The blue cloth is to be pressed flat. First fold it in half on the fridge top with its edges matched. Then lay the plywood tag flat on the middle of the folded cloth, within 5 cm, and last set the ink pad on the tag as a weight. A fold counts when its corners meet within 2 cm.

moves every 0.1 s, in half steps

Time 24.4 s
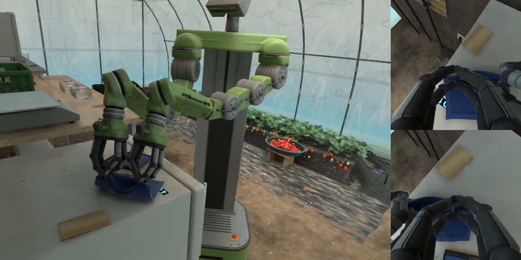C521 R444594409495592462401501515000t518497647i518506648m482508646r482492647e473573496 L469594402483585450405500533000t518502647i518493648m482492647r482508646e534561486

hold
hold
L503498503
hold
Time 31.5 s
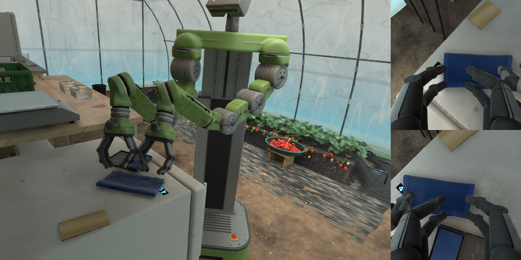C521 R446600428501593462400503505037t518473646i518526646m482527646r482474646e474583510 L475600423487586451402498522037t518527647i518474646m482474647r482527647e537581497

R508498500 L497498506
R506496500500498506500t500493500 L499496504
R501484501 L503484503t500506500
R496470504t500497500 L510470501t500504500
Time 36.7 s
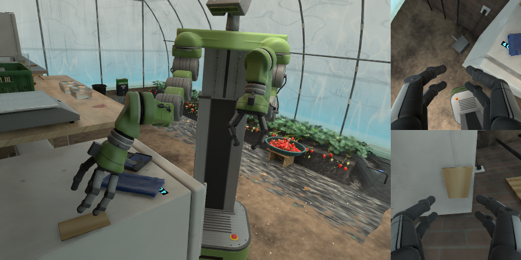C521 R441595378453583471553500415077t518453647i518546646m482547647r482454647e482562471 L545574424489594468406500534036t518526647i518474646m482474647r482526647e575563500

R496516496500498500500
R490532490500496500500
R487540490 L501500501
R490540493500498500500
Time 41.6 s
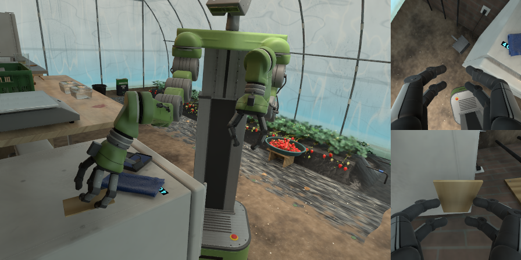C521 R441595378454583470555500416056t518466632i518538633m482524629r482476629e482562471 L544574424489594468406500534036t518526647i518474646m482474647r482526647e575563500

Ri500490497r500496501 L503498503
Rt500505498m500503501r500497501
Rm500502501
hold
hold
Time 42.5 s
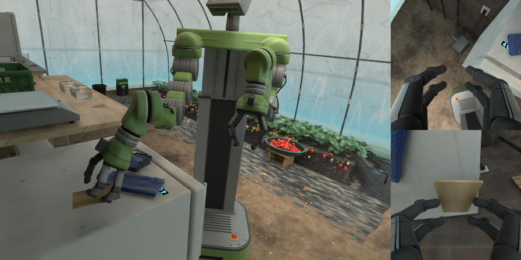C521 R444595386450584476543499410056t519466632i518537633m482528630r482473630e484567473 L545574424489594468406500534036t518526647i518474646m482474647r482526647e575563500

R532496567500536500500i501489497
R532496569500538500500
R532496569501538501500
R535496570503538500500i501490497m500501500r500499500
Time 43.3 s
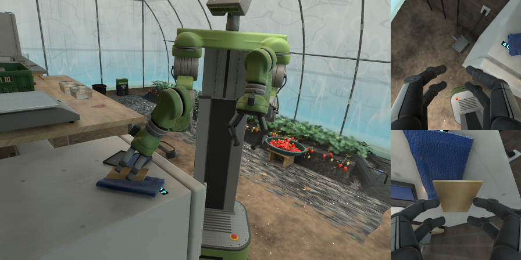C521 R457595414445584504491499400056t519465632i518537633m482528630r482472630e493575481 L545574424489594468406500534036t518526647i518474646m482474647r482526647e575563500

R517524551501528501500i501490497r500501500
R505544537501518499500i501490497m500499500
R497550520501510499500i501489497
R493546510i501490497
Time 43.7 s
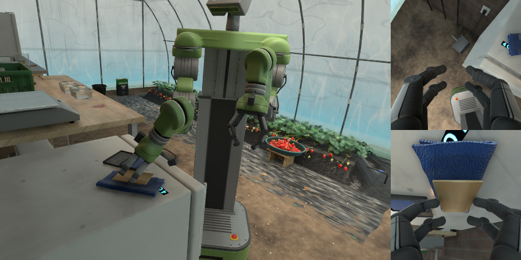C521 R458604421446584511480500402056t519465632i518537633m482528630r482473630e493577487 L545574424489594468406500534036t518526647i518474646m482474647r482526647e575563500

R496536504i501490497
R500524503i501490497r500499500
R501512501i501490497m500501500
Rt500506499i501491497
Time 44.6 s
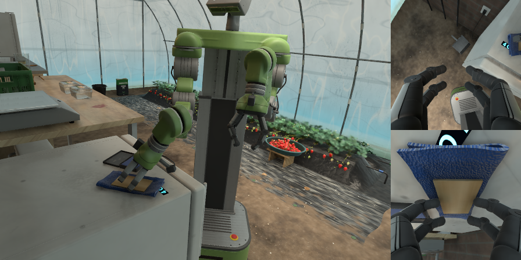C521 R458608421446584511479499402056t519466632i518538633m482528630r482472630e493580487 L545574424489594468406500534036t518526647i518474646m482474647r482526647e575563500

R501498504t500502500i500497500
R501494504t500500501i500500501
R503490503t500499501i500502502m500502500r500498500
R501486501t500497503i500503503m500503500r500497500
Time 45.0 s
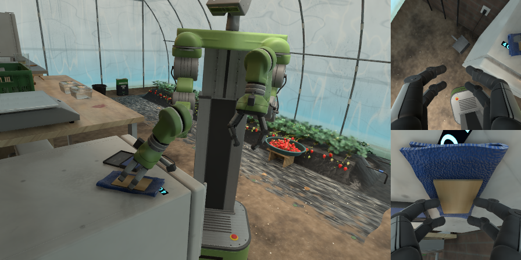C521 R458608421446584511480500402056t519466632i518538633m482528630r482472630e493580487 L545574424489594468406500534036t518526647i518474646m482474647r482526647e575563500

R500484503t500497503i500503504m500504501r500496501
R500484503t500494508i500506510m500510511r500490511
R501486501t500488512i500508510m500515516r500484516
R501486501t500485510i500510508m500514513r500486513
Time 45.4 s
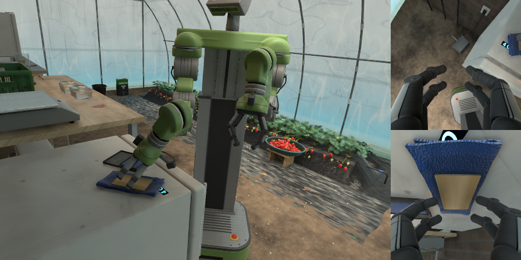C521 R458604421446584511480500402072t519458641i518546643m482539640r482461640e493578487 L545574424489594468406500534036t518526647i518474646m482474647r482526647e575563500

R506472503t500486505i500511504m500516507r500483507
R510454504500496500500t500494501i500507502m500511502
R510450518503482497500i500503501
R505458537503464494500t500498500
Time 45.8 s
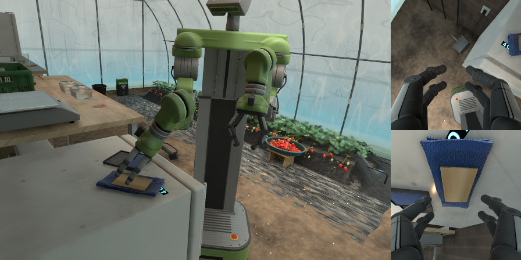C521 R459597422446584508485501401094t519446646i518556647m482554647r482445647e494573488 L545574424489594468406500534036t518526647i518474646m482474647r482526647e575563500

R498476549503450492500
R491492557506442492500
R488502559507438490500
R487504558507438490500
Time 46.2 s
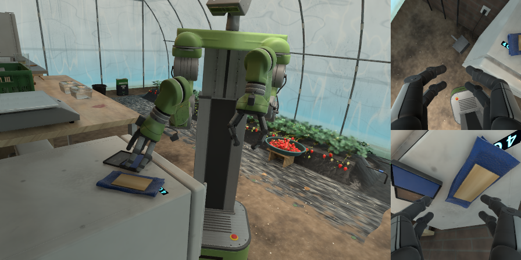C521 R458594432452587490526503403096t519444647i518556647m482555647r482445647e492582503 L545574424489594468406500534036t518526647i518474646m482474647r482526647e575563500

R487506558507440490500
R487506558507440490500
R488504559507438490500
R487502558507438490500
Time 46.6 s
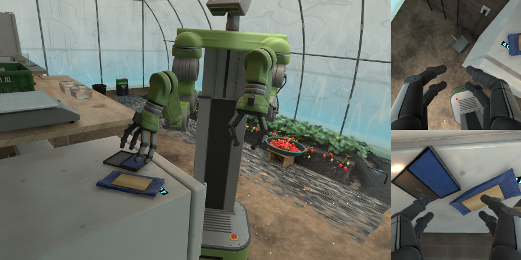C521 R456595444467591475566503425096t519444647i518556647m482555647r482445647e488589517 L545574424489594468406500534036t518526647i518474646m482474647r482526647e575563500

R488502554506442492500
R490504549506448492500
R491504540504458493500
R494502528503472494500
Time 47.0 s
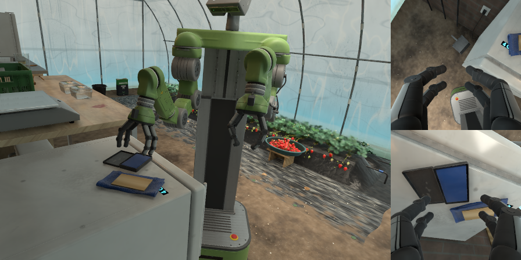C521 R454596454484593468589500455096t519444647i518556647m482555647r482445647e485589527 L545574424489594468406500534036t518526647i518474646m482474647r482526647e575563500

R497500514503486497500
hold
hold
R503498503500500500500
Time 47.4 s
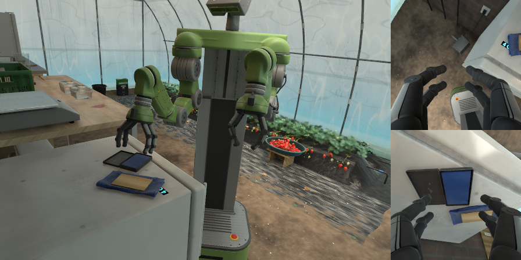C521 R454597455487594468592500461096t519444647i518556647m482555647r482445647e485588528 L545574424489594468406500534036t518526647i518474646m482474647r482526647e575563500

R503498503
R500506500
R499520493500498500500e500512497
R499532490500496500500e501516501
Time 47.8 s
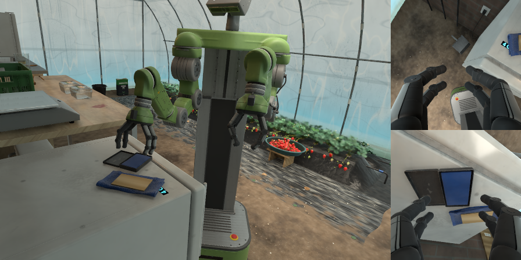C521 R454598455487594468592500461096t519444647i518556647m482555647r482445647e485589528 L545574424489594468406500534036t518526647i518474646m482474647r482526647e575563500

R500538492500496500500
R500536494
R500530497e506516509
R503522500
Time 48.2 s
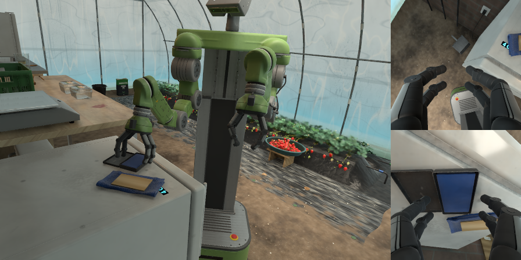C521 R453606453488594468593500463096t519444647i518556647m482555647r482445647e485594529 L545574424489594468406500534036t518526647i518474646m482474647r482526647e575563500

R503510503
hold
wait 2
Rt500501500
R501500499
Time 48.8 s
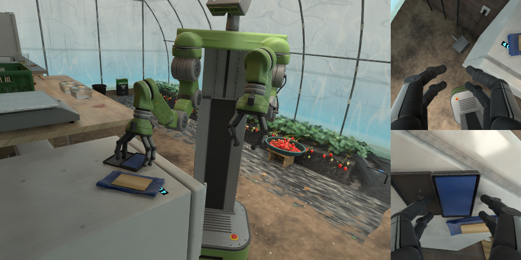C521 R453608453488594468593500463095t519444647i518556647m482555647r482445647e486594530 L545574424489594468406500534036t518526647i518474646m482474647r482526647e575563500

hold
Rt499501500
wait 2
Rt500505500i500496500m500495500r500505500
Rt501511500i500490500m500489500r500510500
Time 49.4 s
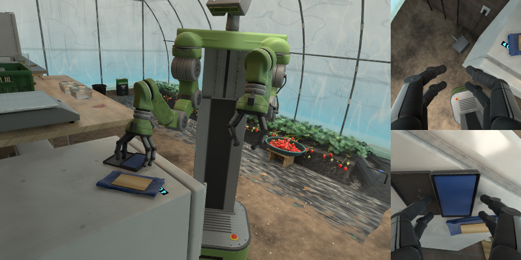C521 R453608453488594468593500463092t518446646i518554647m482553647r482447647e486594530 L545574424489594468406500534036t518526647i518474646m482474647r482526647e575563500

Rt501512499i500489499m500488498r500512499
Rt500510498i500489495m500488493r500512494
Ri500488489m500489489r500512488
Rt500504496i500494493m500495493r500505493
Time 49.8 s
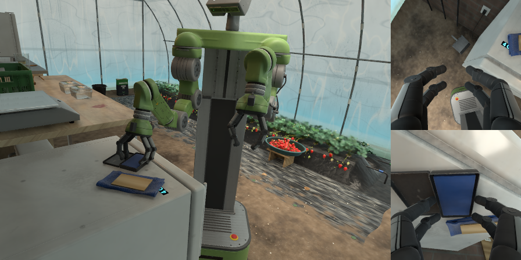C521 R453608453488594468593500463070t518455645i518541640m482537639r482463639e486594530 L545574424489594468406500534036t518526647i518474646m482474647r482526647e575563500

Rt500492502i500500503m500497495r500503494
Rt500502503i500493503m500495502r500504503
Ri500492502r500505503
Rt500511500i500485491m500491495r500509496e500496503
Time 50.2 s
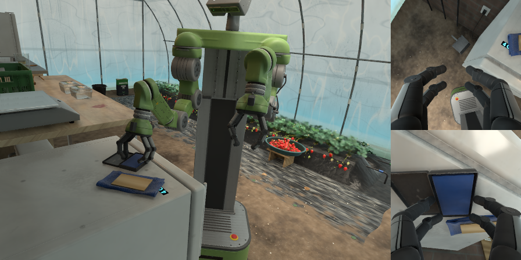C521 R453608453488594468593500463071t518453647i518540643m482533639r482467640e486594530 L545574424489594468406500534036t518526647i518474646m482474647r482526647e575563500

Rt500511499i500485490m500491493r500509493
Rt500509499i500489492m500495494r500505494
Ri500493497m500500499
Rt500508500i500491498m500501500
R501500501t501509500i500489497m500499499r500501499
Rt501510499i500488496m500497498r500502498
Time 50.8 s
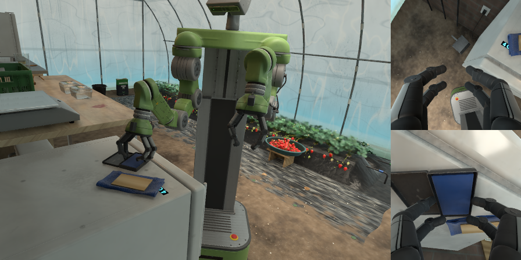C521 R453608453487594468593500463065t518455647i518536637m482526632r482474633e486593530 L545574424489594468406500534036t518526647i518474646m482474647r482526647e575563500

Rt501512499i500487496m500497498r500503499
Ri500486496m500497499r500503499
Rt500513499i500485495m500497499r500504499
Rt500514499i500484495m500497499
R501498501499500499500t500515498i500483494m500497499r500504499
R501496501t500516498i500481494m500497499
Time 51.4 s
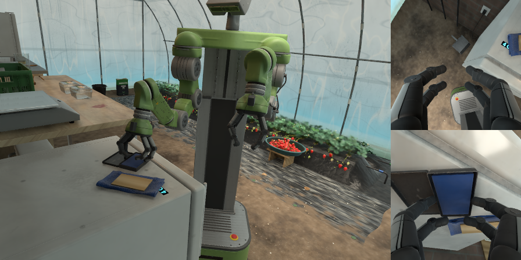C521 R453607453487594468593500464064t518456646i518536636m482521630r482479631e486593530 L545574424489594468406500534036t518526647i518474646m482474647r482526647e575563500

R501494501t500517498m500497499r500503499
R501490501t500518498i500479493m500497499r500503499
R501480501
R501466501
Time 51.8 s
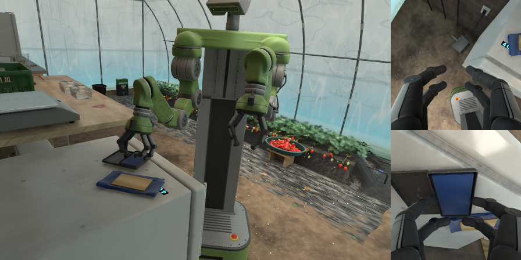C521 R453605452488594468593500464064t518456647i518536636m482518629r482482630e485592530 L545574424489594468406500534036t518526647i518474646m482474647r482526647e575563500

R504456501
R509454497
R509462494
R506478497
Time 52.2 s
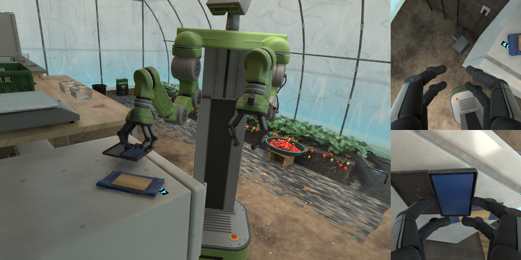C521 R454597451488594468593500463064t518456647i518536636m482518629r482482630e485586528 L545574424489594468406500534036t518526647i518474646m482474647r482526647e575563500

Re501490501 Le499502499
hold
hold
hold
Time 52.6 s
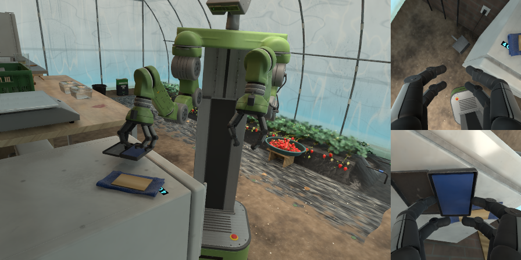C521 R454597452488594468593500463064t518456647i518536636m482518629r482482630e485584528 L545574424489594468406500534036t518526647i518474646m482474647r482526647e575563500

R510498479500496500500
R517496455500494500500
R527496431500492500500
R533494414499488501500
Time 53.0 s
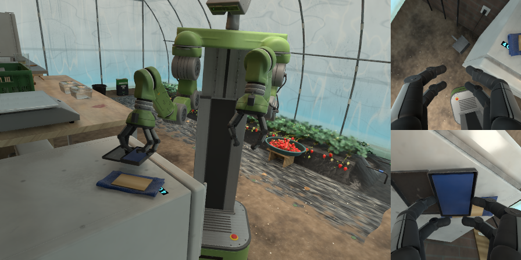C521 R458596440490594468595499468064t518456647i518536636m482518629r482482630e484583521 L545574424489594468406500534036t518526647i518474646m482474647r482526647e575564500

R536494405499486501500
R536494405499488501500
R533502414497490500500
R526514427497492500500
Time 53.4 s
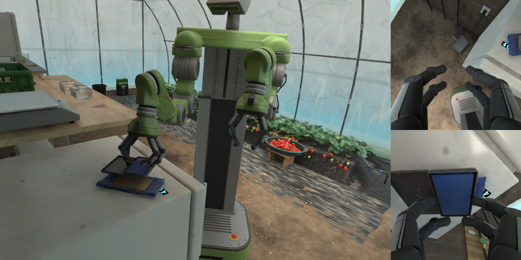C521 R465597421492594467597500476064t518456647i518536636m482518629r482482630e484579506 L545574424489594468406500534036t518526647i518474646m482474647r482526647e575563500

R513528451497494500500
R504538476
R499534493
R500524500
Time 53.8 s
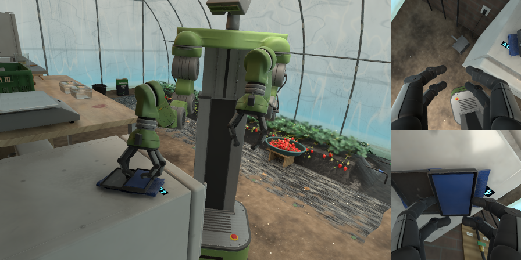C521 R466604415493594467598500478064t518456647i518536636m482518629r482482630e484582502 L545574424489594468406500534036t518526647i518474646m482474647r482526647e575563500

R500512503
hold
R501504501
R501504501
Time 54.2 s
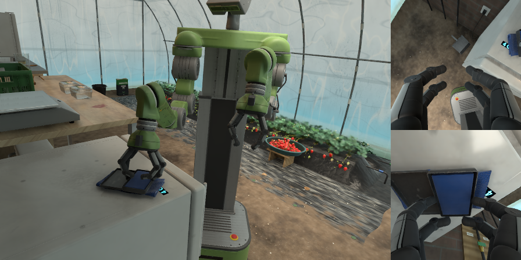C521 R466604415492594466598500478064t518456647i518536636m482518629r482482630e484583503 L545574424489594468406500534036t518526647i518474646m482474647r482526647e575563500

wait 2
Rt500511501i501485497m500499500r500501500
Rt500504500i500495499r500501500
Rt500499500i500501501m500501500r500499500
Rt500499500i500502502m500502500r500498500
Rt500498501i500503504m500503500r500497500
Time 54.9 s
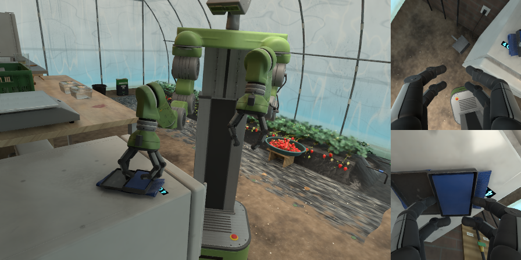C521 R466604415492594466598500478066t518455647i518537637m482518629r482482630e484583503 L545574424489594468406500534036t518526647i518474646m482474647r482526647e575563500

Rt500497502i500503505m500504500r500496500
Rt500487503i500510509m500511501r500489501
Rt501477501i500518508m500517510r500483507
Rt501471497i500516505m500521517r500480514
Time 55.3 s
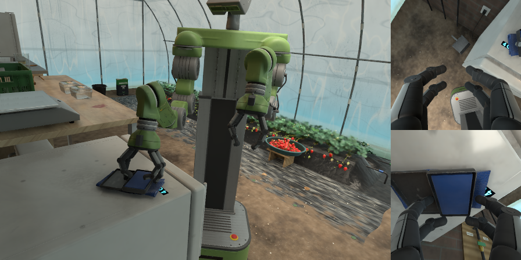C521 R466604415492594466598500478080t517449649i518545644m482525629r482476630e485583503 L545574424489594468406500534036t518526647i518474646m482474647r482526647e575563500

Rt502473494i500508501m500521516r500480515
R499502501t501480493i500501499m500515508r500485509
Rt501488495m500513503r500486504
Rt500498498
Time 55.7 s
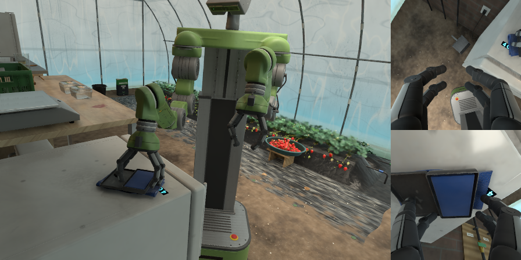C521 R466605415492594466598500478124t519416643i518556647m482548646r482452646e484583503 L545574424489594468406500534036t518526647i518474646m482474647r482526647e575563500

R503496503t500509504
R503490503t499511504
R503474506t499509503
R501454510t500506501
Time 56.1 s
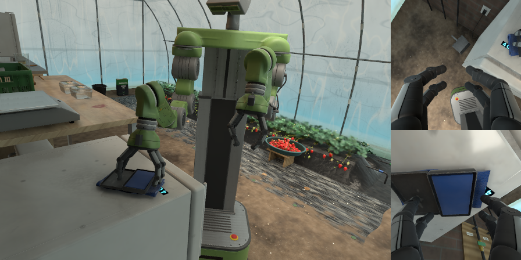C521 R466604416493594466598500478116t519423646i518556647m482555647r482445646e484582503 L545574424489594468406500534036t518526647i518474646m482474647r482526647e575563500

R497438514t500504501
R486432520500504500500t500504500
R464436527499508501500t500504500
R442448532499510501500t500505500
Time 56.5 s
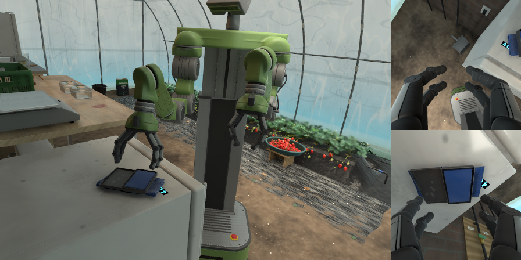C521 R462590419491594466597500475110t518430647i518556647m482555647r482445646e483574503 L545574424489594468406500534036t518526647i518474646m482474647r482526647e575563500

R428458535497514500500t500504500
R421462536496514501500t500504500
R419464538496516501500t500504500
R419464538497516503500t500505500
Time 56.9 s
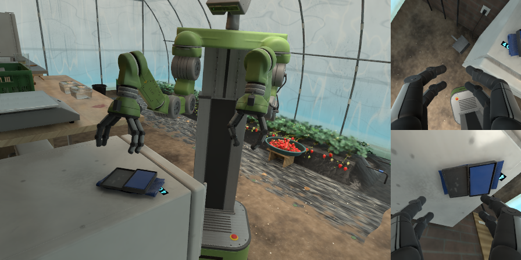C521 R448582426488593464594499467105t518435647i518556647m482555647r482445646e476570506 L545574424489594468406500534036t518526647i518474646m482474647r482526647e575563500

R421464536497514503500t500505500
R426468534497514503500t500504500
R440474528497512503500t500504500
R459480521499508501500t500504500
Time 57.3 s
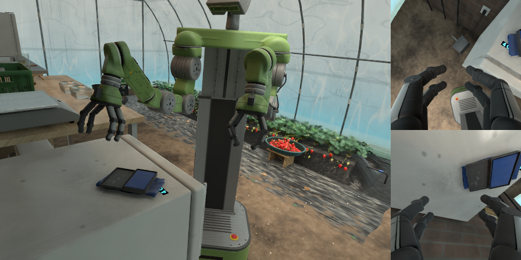C521 R430575433483592464590500457099t518441647i518556647m482555647r482445646e470567508 L545574424489594468406500534036t518526647i518474646m482474647r482526647e575563500

R482488513499504501500
R497494506
hold
hold
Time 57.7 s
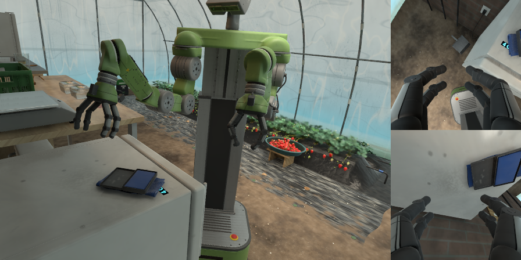C521 R427574435482591464589500455096t518444647i518556647m482555647r482445646e469566508 L545574424489594468406500534036t518526647i518474646m482474647r482526647e575563500

hold
R501498501
hold
hold
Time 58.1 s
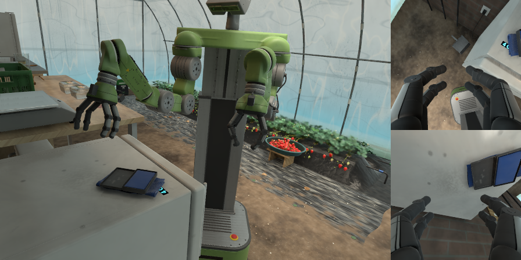C521 R427574435482591464589500455096t518444647i518556647m482555647r482445646e469566508 L545574424489594468406500534036t518526647i518474646m482474647r482526647e575563500

hold
hold
hold
hold
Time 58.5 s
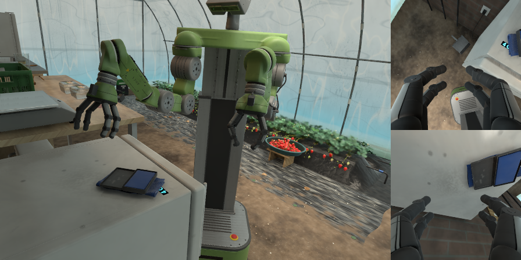C521 R427574435482591464589500455096t518444647i518556647m482555647r482445646e469566508 L545574424489594468406500534036t518526647i518474646m482474647r482526647e575563500

done
